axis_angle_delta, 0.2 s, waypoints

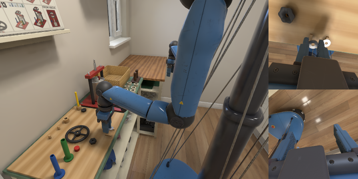R 323 -466 142, 0 0 -100, 0 -100 0, 94. L 403 244 56, 4 1 -100, 32 -95 0, 23. Base. Camera 10 621 557, 46 -75 -47, -85 -53 1

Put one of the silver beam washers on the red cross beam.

right position: 0.0 0.0 0.0
left position: 2.8 -1.5 3.7; rotation: 0.00 -1.00 0.00 7.1; gripper: 0.0
base: 0.0 0.0 0.0
